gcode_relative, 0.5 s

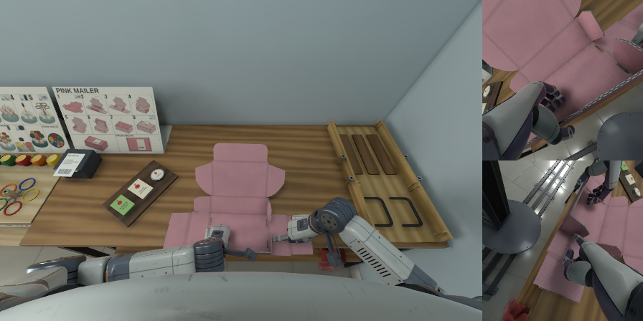R 287 -213 820, -5 -34 -94, 12 93 -35, 0, tips 26 83 87, 25 147 93, 6 40 64, -10 37 59, -21 38 54. L 270 56 804, -19 0 -98, -98 4 19, 49, tips 15 -16 124, 21 -82 125, 4 -78 125, -12 -73 121, -28 -75 109. Base. Head 0 54. Camera 122 -1 1525, 58 0 -81, 0 -100 0

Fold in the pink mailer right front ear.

T1 G91 G1 X1.9 Y51.9 Z-0.3 A-5.3 B0.4 C11.9 S0.0
T1 M100 (index) 9.1 -4.8 5.8
T2 G91 G1 X0.0 Y0.0 Z0.0 A0.0 B0.0 C0.0 S47.3
